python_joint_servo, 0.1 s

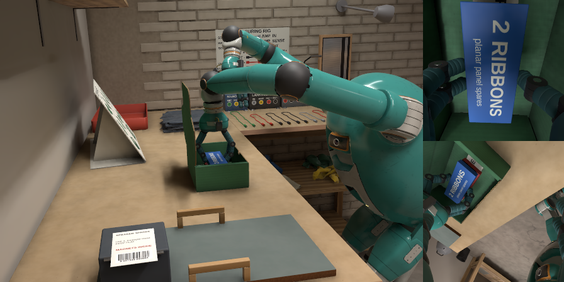R joints 149 89 -88 109 -51 79 11, 469 -169 217, 12 43 -90, -72 -59 -38, 126, tips 0 -75 145, 12 74 147, -12 74 147. L joints 140 37 -97 74 -64 82 62, 560 -7 62, 0 0 -100, 100 1 0, 50, tips 0 32 146, 12 -35 146, -12 -35 147. Torso joints 341. Base. Camera 749 1202 455, -14 -95 -27, -99 16 -3
right.servo_j([2.592, 1.553, -1.538, 1.895, -0.892, 1.371, 0.194])
right.gripper.move(0.126)
right.move_thumb(0.000, -0.075, 0.145)
right.move_index(0.012, 0.074, 0.147)
right.move_middle(-0.012, 0.074, 0.147)
left.servo_j([2.442, 0.654, -1.694, 1.297, -1.121, 1.440, 1.090])
left.gripper.move(0.050)
left.move_thumb(0.000, 0.032, 0.146)
left.move_index(0.012, -0.035, 0.146)
left.move_middle(-0.012, -0.035, 0.147)
torso.move(0.341)
base.move(0.000, 0.000, 0.000)

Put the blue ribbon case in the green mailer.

right.servo_j([2.593, 1.553, -1.537, 1.895, -0.892, 1.372, 0.194])
right.move_index(0.012, 0.073, 0.147)
right.move_middle(-0.012, 0.073, 0.147)
left.servo_j([2.442, 0.651, -1.723, 1.307, -1.114, 1.407, 1.090])
left.gripper.move(0.036)
left.move_thumb(0.000, 0.025, 0.144)
left.move_index(0.012, -0.030, 0.146)
left.move_middle(-0.012, -0.026, 0.145)
